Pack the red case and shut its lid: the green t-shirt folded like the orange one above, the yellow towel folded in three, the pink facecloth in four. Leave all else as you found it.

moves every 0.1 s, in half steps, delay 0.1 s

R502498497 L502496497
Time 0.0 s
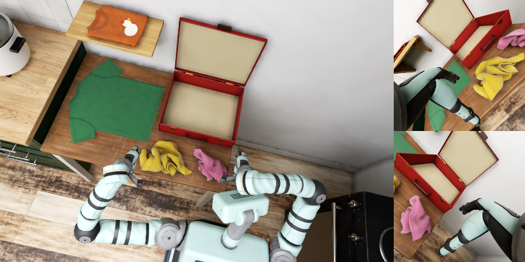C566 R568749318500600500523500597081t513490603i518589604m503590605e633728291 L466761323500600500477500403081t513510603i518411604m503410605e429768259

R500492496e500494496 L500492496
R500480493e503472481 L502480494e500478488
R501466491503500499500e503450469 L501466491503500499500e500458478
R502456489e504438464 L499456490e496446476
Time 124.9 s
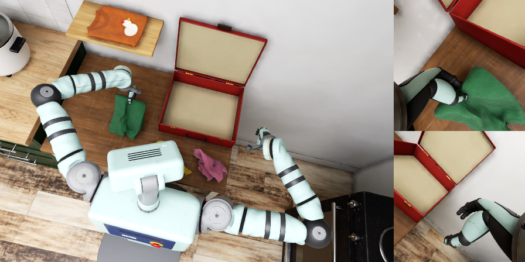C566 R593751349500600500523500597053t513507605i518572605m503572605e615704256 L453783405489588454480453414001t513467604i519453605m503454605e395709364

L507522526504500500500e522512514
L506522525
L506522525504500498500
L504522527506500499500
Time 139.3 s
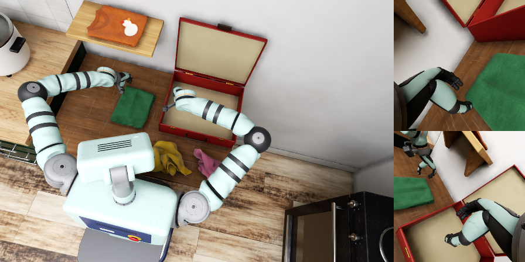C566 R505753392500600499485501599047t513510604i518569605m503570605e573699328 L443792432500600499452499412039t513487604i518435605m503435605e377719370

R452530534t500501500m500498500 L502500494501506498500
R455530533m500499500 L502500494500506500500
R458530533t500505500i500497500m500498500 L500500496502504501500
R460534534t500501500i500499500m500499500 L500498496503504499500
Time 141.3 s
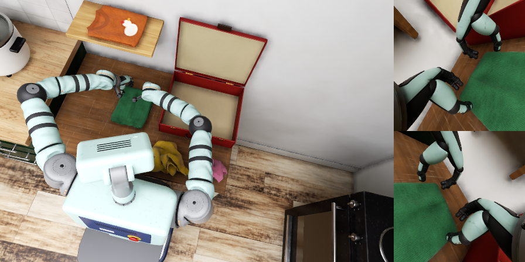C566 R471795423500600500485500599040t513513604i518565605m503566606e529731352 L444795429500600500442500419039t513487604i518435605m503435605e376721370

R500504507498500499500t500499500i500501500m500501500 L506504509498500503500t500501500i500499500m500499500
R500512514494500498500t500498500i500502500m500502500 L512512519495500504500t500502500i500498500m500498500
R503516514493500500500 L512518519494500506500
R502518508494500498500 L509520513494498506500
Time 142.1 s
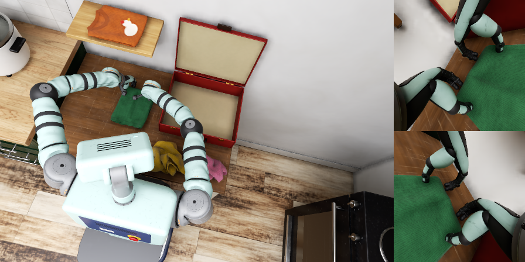C566 R471804426501600491485509598044t513511604i518567605m503568606e520739351 L446804433495600493443491419043t512488604i518433605m503433605e384726374

R502514497 L501514498
hold
L502498497500500500500
Lt500501501
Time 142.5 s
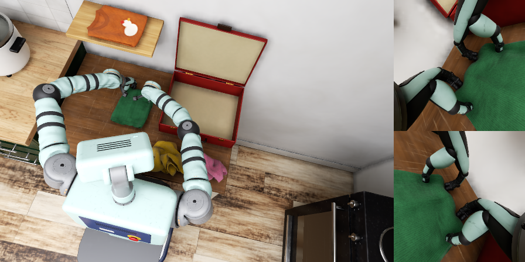C566 R471806426501600490485510598044t513511604i518567605m503568606e519740350 L446806434494600492443490419043t512488604i518433605m503433605e385727374

hold
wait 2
Lt501500500
R503496495
hold
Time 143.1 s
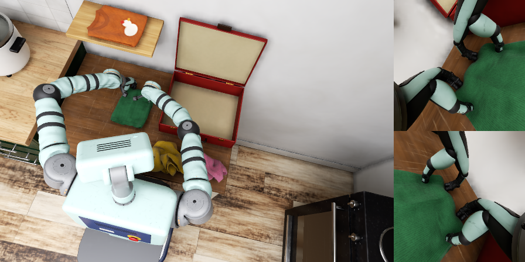C566 R471806426501600490485510598044t513511604i518567605m503568606e519740350 L446806434494600492443490419044t513489605i518433605m503433605e385727374

hold
Lt500500499
Ri499501500
hold
R503498495 L500498496
R503500495 L500502496
Ri501500500 L500504496
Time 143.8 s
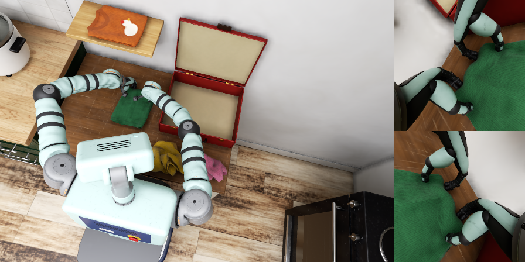C566 R472806426502600490485510598044t513511604i517568605m503568606e519741350 L446807433494600492443490419043t513489604i518433605m503433605e385728374

Ri501499500 L501504498
R500498496 L501502498t500501501
L500502496
R502498497
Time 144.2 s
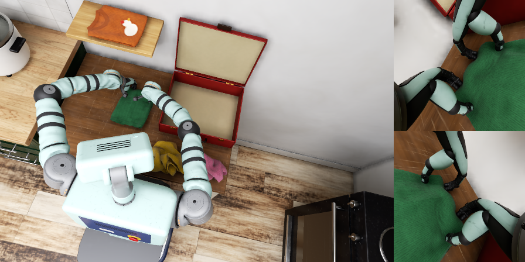C566 R471806426502600490485510598044t513511604i518568605m503568606e519741350 L446807433495600492443490419044t513489604i518433605m503433605e385728374

R502500497 Li500499500
L499502497
hold
hold
R502500497 Li499499500
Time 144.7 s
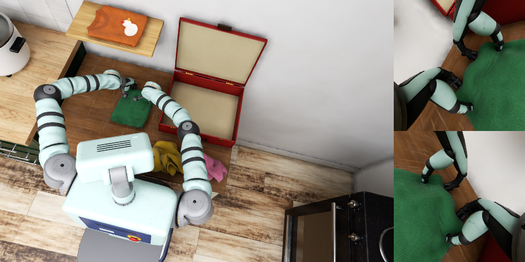C566 R472807426501600490485510598044t513511604i518568605m503568606e519741350 L446807434495600492443490419044t513489605i518433605m503433605e385728374

Rt500500501 L499504497
hold
hold
hold
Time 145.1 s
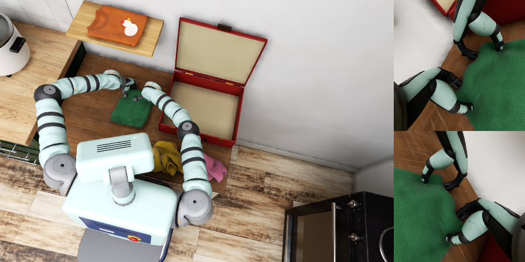C566 R472807426501600490485510598044t513511605i518568605m503568606e519741350 L446808434495600492443490419044t513489605i517432605m503433605e385729374

Rt500502500i500498500m500498500 Lt500498500i501502500m500502500
R502500494498500499500t500509498i500493499m500496499 L499502494499500502500t500490499i501506500m500503500
Rt501520496i499487498m500493498 Lt501480496i500513498m500507498
R502498494t502531491i499480496m501488497 L499502494499500502500t503469491i500520496m500511497
R503498495498500499500t503528490i499481495m501488497 L499502494499500502500t503470490i499520495m500512497
R503498495t502517494i500487497m500490499 L499502494499500502500t502480493i500514496
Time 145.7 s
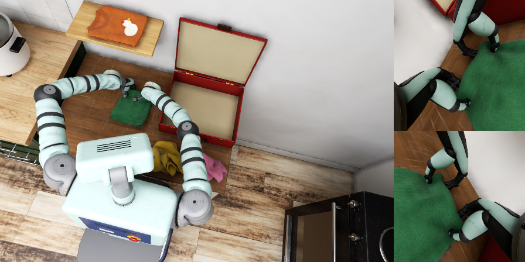C566 R471807425502599490485511598020t513526603i517557604m503561604e519741350 L446808433493599491443489419023t513476603i518442604m503439604e385728374

R503500492497500501500t501507498i500492498m500495500 L498502496499500502500t501492498i500508498m500505500
Rt500501501i500496500m500499501 L498502496497500501500t500497500i500506499
R504498493497500501500t500493503i500501501m500502501 L497502493t500499501i499504500m500502501
R503500492t499488503i500504501m500504501 L497504493499500502500t500501501i499503500
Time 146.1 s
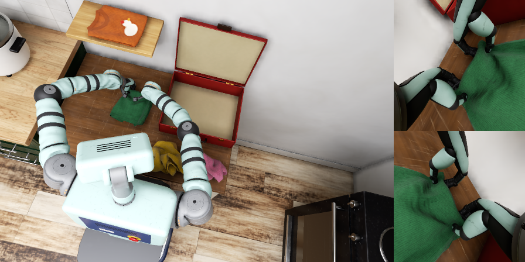C566 R472807425502599488485513598008t513533601i517553604m504554604e519741350 L446808433493599489443487419011t514468601i518446604m503445604e385728374

R502500494498500499500t499490503i500502501m500501501 L496504495498500503500t500499501i500504500m500503500
R502500494t499492502 L496504495t500497499i500506499m501504499
R502500494498500499500t500498502i500499501m500498501 L497504493499500502500t500493498i500508498m501505499
R503500492497500501500t500506499i500497500m500499500 L495504492499500502500t501484494i499514496m501508498
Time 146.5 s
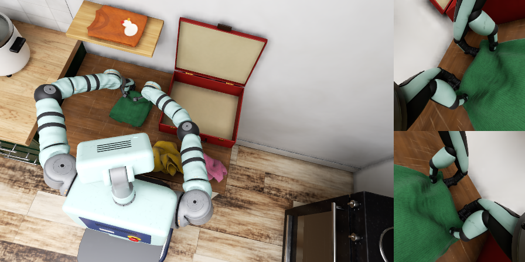C566 R472807424502599486485514598019t513524604i518556605m504556605e519741350 L445808432492599488443486419011t514469602i518446605m503445605e386728374

R503500492497500501500t502519494i500489497m500495498 L494502494498500503500t502481492i499516494m500509497
Rt503529488i499482493m500490496 L496502495t502479491i499517494m500509497
R503500495498500499500t503527487i499482492m500490496 L496504495499500502500t502479490i499518493m500509496
R503500492t503522489 L496504495497500501500t502479490
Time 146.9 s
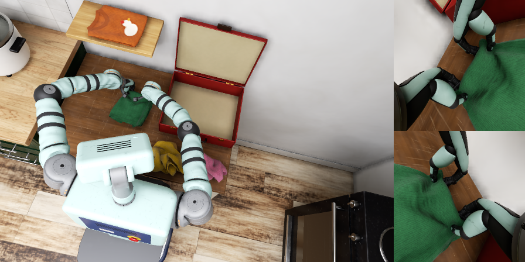C566 R472807423502599485485515598007t513533602i518552604m504553604e519741350 L445808431491599487443484419008t514468602i517447605m503448604e386728374

R503500492497500501500t503522489i500483493 L496502495496500502500t502478489i500519492m500510496
Rm500493497 L496502495
R503498495498502499500m500492497 L494504494
R503498492497502498500t503522489i497482493 L495502492499500502500
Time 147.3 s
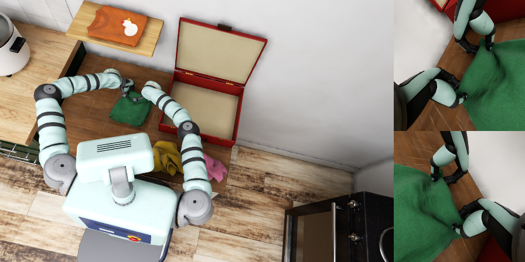C566 R472807423502599483485517597005t514534602i520552604m503552604e519741350 L444808431490598486443483420006t514467602i517447605m503449604e385728374

R503500492i497482493 L497502493498500503500i499519492
Rm501491497 Lt502478489
Rt504523488
R503502495i498481492
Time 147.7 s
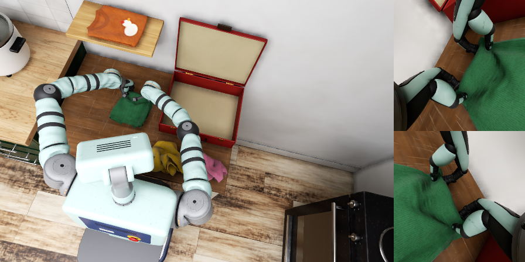C566 R472807422503598482486518597004t513535602i518552605m503551604e518741350 L444808430489598485443481420006t514467602i514448604m502449604e386727375

L495504497
Rm500491496 L495504497500498500500
hold
hold
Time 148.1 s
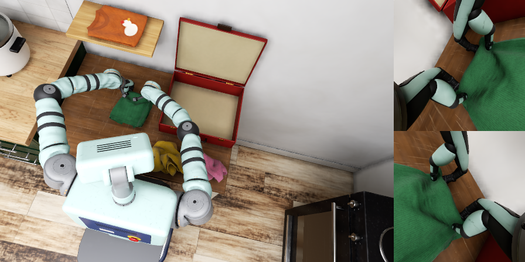C566 R472807422503598482486518597004t513535602i514551604m504550604e518741350 L444808430490598485443482420006t514467602i513448604m502450604e385728374

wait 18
Li503519493
hold
R503492492502500501500 L495494492500500500500
R499474483502500504500 L491476480502500497500t503477489m501509496
R499460476504500505500 L490462470503500495500i503519492
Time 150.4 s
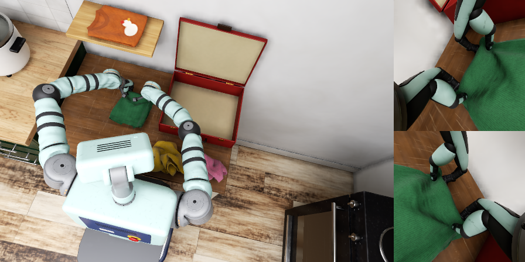C566 R471806421502598483485517597004t513535602i514551604m504550604e522740351 L444806429491599485443483420005t514467602i514448605m502450604e383726373

R499452471506500506500 L492454469503500495500m501509496
R498452470506500506500 L494452468503500495500i503520492
R498452473506500506500 L493452470503498495500t502476488
R498454473505500503500 L492454471503498495500
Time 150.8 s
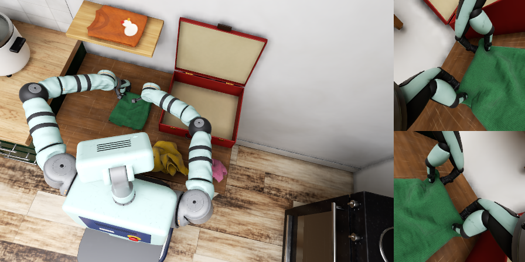C566 R470796416498599487484512598003t513535602i514551604m504550604e532733351 L442796422495599488442488419005t514467603i514448605m503450604e375720369

R498454473 L494454472502500497500m501509496
R497452472503502499500 L495452471504500498500
R498452470504500500500 L494452468m501510496
R499452468504500500500 L494452468503500499500
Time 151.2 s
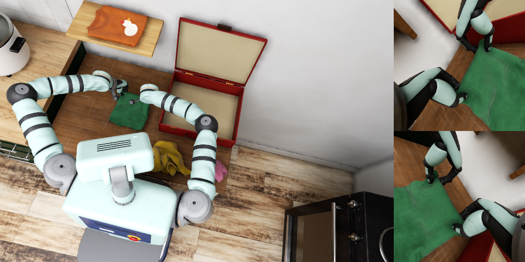C566 R469788411498600490485509598003t513535602i514551604m504550604e535728351 L441788417497600491442491419005t514467603i514448605m503450605e371716366

R499452468503500499500e511462498 L498452470503500499500
R499452471503500499500 L497452472504500500500
R500452474503500499500 L497452475504500500500
R500450474503500499500 L499450476503500499500
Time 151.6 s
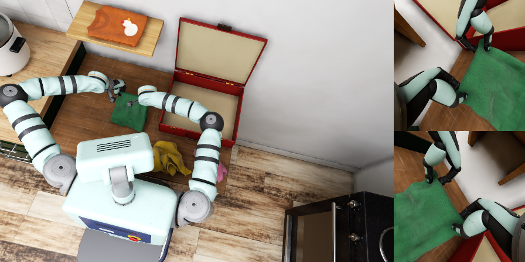C566 R468777404498600493484506599003t513535602i514551605m504550604e539718350 L440777411498600494442494419005t514467603i514448605m502451605e365709361

R502450478503502499500 L500450478503500499500
R503448481503502499500 L500448481503500499500
R504448483503500499500 L502446482503500499500e497472486
R504446483 L502444482i503521491e497474486
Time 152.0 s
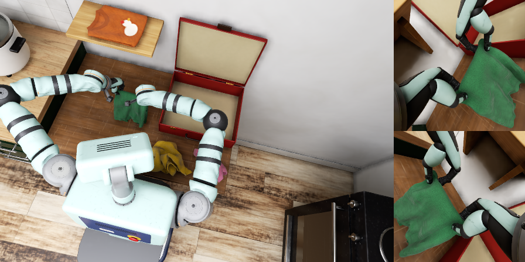C566 R469766401498600496485504599003t513535602i514551605m504550604e541710349 L440766407499600496442496419005t514467603i514448605m502451605e363704357

R505444484503500499500 L504444483503500499500
R506444483504500498500 L505442484
R507446485 L504444486503498499500t503475488
R509448486503500499500 L506446487504498500500
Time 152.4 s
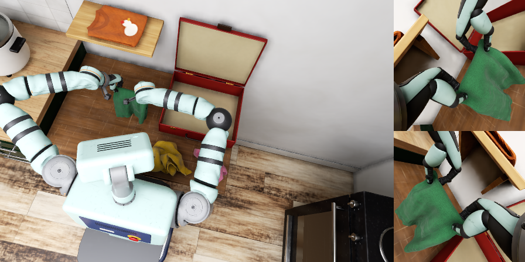C566 R469754398499600498485502599003t513535602i514551605m504550604e543703346 L441755404500600498442498419005t514467603i513449605m502451605e362700354

R509450489503500499500 L509448489
R515454491503500499500 L513452491503500499500
R519456493504500498500 L517454492506500499500t502475487
R526456493506500499500 L524454492507500500500
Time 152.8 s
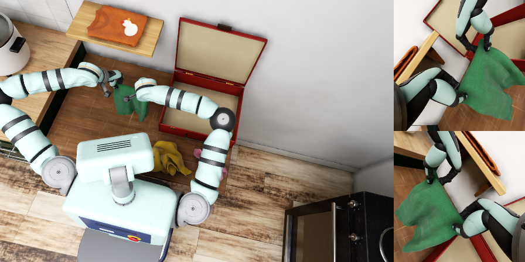C566 R471746396500600500485500599003t513535602i514551605m504550604e544698344 L443746403500600500442500419005t514467603i513449605m502451605e362698353

R534456491506500499500 L533454490506500499500m502510495
R541458488506502499500 L540456490506500499500
R547462490507502500500 L544460490507500500500
R549468491508500498500 L547466490508500498500
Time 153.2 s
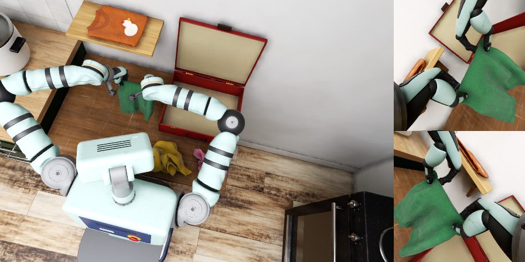C566 R480736395501600506485495599003t513535602i514551605m504550604e553693339 L452737401501600505442505419005t514467603i513449605m504451605e368693355

R549474491507500497500 L549474491508500498500
R547482490506500499500 L547482490508500498500e537480516
R547492490506500499500 L547490490507498497500
R546496491507500497500 L546494491507498497500
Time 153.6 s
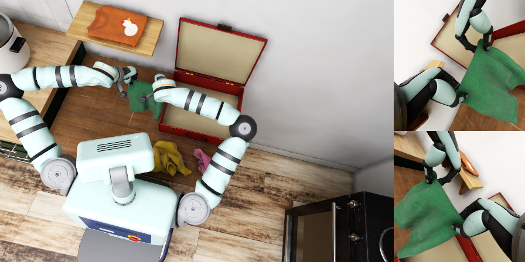C566 R490732393502599511485490598003t513535602i514551605m504550604e562692334 L462733400502599510442510419005t515467603i513449605m504451605e375689359

R546498494507500497500 L545498493507500500500
R546498494506500499500 L546498494508500498500
R548498495506500499500 L548496495507500497500
R548498495507502497500 L547496497507500497500
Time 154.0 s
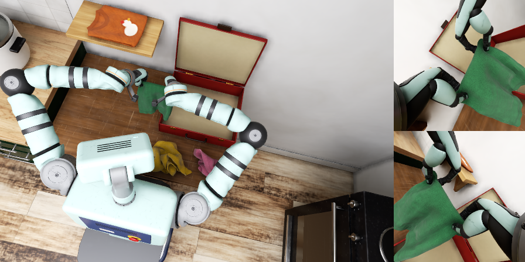C566 R499733393503599515484486598003t513535602i514552605m504550604e568693330 L471733399503599515442514419005t515467603i513449605m504451605e381688362

R547496497507502497500 L547496497508500498500
R549496498506500499500 L549496498508500498500
R550496499506500499500 L550496499508500498500
R553498498507500497500 L553498498508500498500
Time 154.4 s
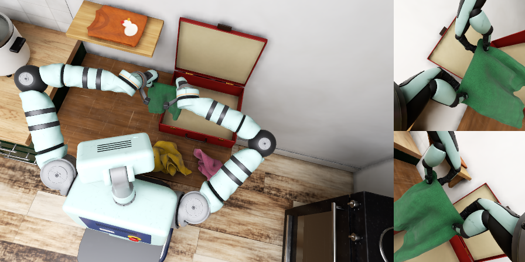C566 R510733393504598519484482597003t513535602i514552605m504550604e576696324 L482733399504598519442518420004t515467603i514449605m504451605e391687365

R552498500508500498500 L552498500507500497500
R552498500507500500500 L552496500507500497500
R554496501506500499500 L554496501508500498500
R556496502507500497500 L553496503508500498500
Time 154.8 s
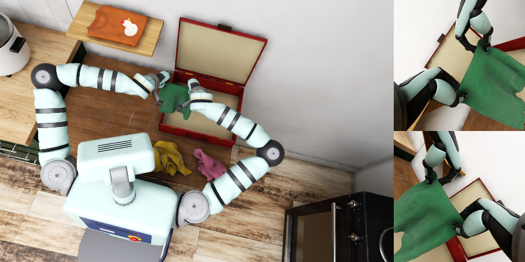C566 R524733394505597525484476596003t513535602i514552605m504550604e585700315 L496733400505597525442523422004t515467603i514449605m504451605e405687368

R556498502507502497500 L554498504508500498500
R541498502506502499500 L542498501507500497500
R519496500 L517496499
R501496498 L500496500
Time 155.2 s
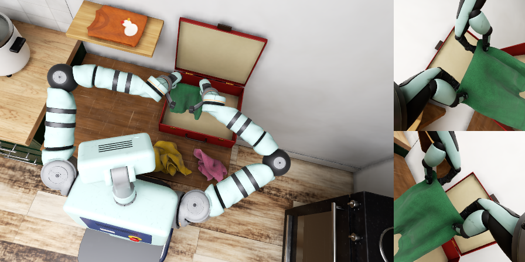C566 R533733395506596528484473595003t513535602i514552605m504550604e589702310 L505734401506596528443526422004t515467603i514449605m504451605e413687369

hold
hold
hold
hold
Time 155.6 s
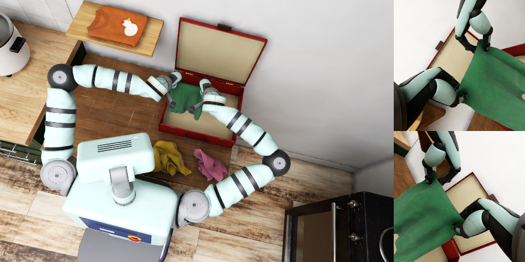C566 R533733395507596528484473595003t513535602i514552605m504550604e589702310 L504733401506596528443527423004t515467603i514449605m504451605e414687369

hold
hold
L497496498
hold
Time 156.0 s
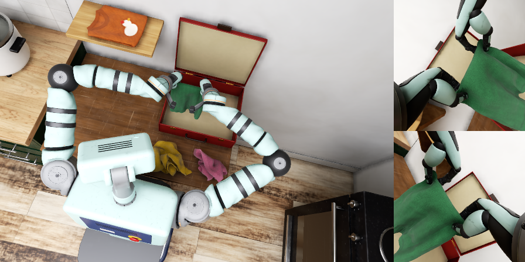C566 R533733395507596528484473595003t513535602i514552605m504550604e589702310 L505733401506596528443527423004t515467603i514449605m504451605e414687369

hold
hold
hold
hold
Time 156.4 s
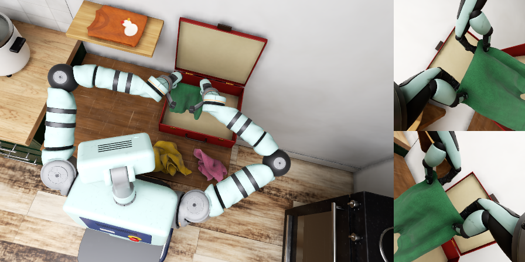C566 R533733395507596528484473595003t513535602i514552605m504550604e589702310 L505733401506596528443527423004t515467603i514449605m504451605e414687369

hold
hold
hold
hold
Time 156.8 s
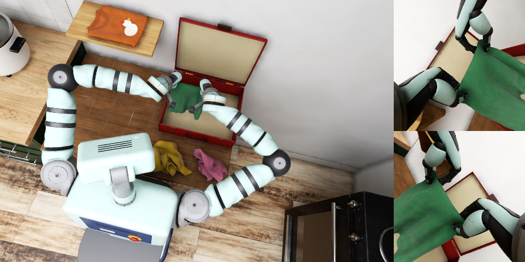C566 R533733395507596528484473595003t513535602i514552605m504550604e589702310 L505733401506596528443527423004t515467603i514449605m504451605e414687369

R503500518506500499500 L503500518506500499500e508506503
R507504538511500498500 L507504538511500498500
R510508544514500497500 L509506546514500497500
R510510544515500495500 L508508548515500495500
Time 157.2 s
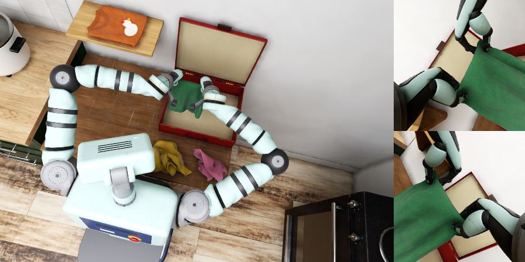C566 R534734400508594533484468594003t513535602i514552605m504550605e588704312 L506734407507594533443531424004t515467603i514449605m504451605e415689370

R506512542515500495500e493516522 L508510543515500495500
R506512539514500497500 L508510540515500495500
R507512538514500497500 L506512539515500495500
R509516539514500497500 L507514538515500495500
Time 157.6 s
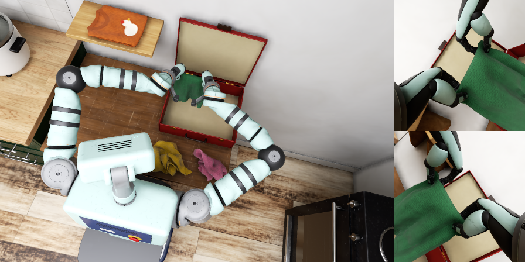C566 R536737411510590543483459590003t513536602i514552605m504550605e587709317 L509737418510589544444541428004t515467603i514449605m504451605e417695373

R507518538514500497500 L507516538515500495500
R508518536515500495500 L507518538514498497500
R506518535514500497500 L505520537512500496500
R506520532513500499500i503480492 L505520534512500496500
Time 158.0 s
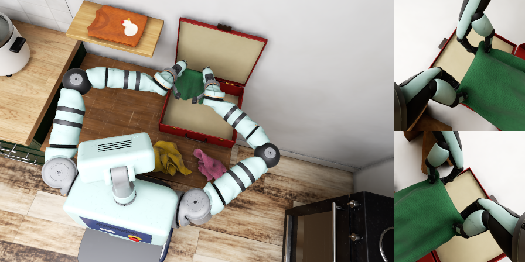C566 R538742419512585551481452586003t513536602i514552605m504551605e586713320 L511741426512585551445548432004t515467603i514449605m504451605e419700374

R504524531511500498500 L506522532512500496500e517528506
R507526530511500498500 L506526532511500498500
R507528530511500498500m500491496 L506528532511500498500
R505532529511500498500 L505532529511500498500
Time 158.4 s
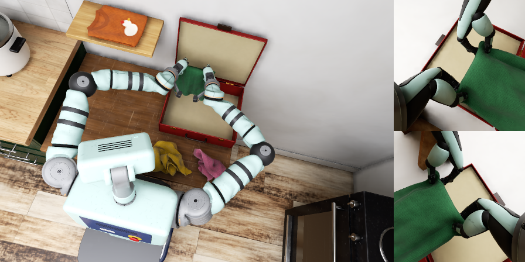C566 R540748428513580558480445581003t513536602i514552605m503551605e584722324 L513748435514580558446555436004t515467603i514449605m504451605e423708376

R506534528511502498500 L503534528511500498500
R506534528512502496500 L503536528512500496500
R504536527512500496500t504522488 L504538527512500496500
R505534522511500498500e485538512 L503536521509500496500
